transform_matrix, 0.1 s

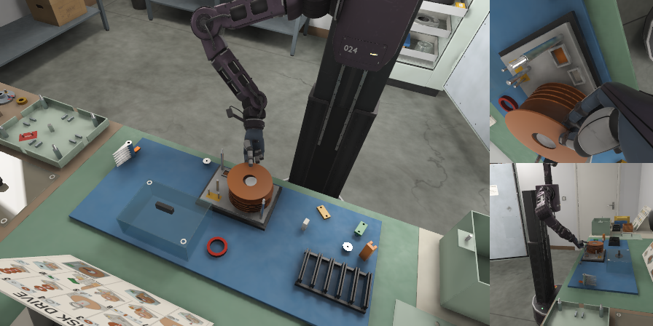R 400 -202 108, 92 40 1, 1 0 -100, 0, tips 12 34 104, 19 43 105, 5 43 105, -9 36 47, -18 35 42. Base. Camera 987 -20 799, -63 -22 -74, -37 93 5
matrix: 0.396 0.010 0.918 0.400 -0.918 0.000 0.396 -0.202 0.004 -1.000 0.009 0.108; gripper: 0.000; thumb: 0.012 0.034 0.104; index: 0.019 0.043 0.105; middle: 0.005 0.043 0.105; ring: -0.009 0.036 0.047; little: -0.018 0.035 0.042
base: 0.000 0.000 0.000

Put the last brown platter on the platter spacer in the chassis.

matrix: 0.395 -0.053 0.917 0.404 -0.918 -0.028 0.394 -0.200 0.005 -0.998 -0.060 0.124; thumb: 0.013 0.058 0.092; index: 0.017 0.033 0.101; middle: 0.004 0.033 0.100
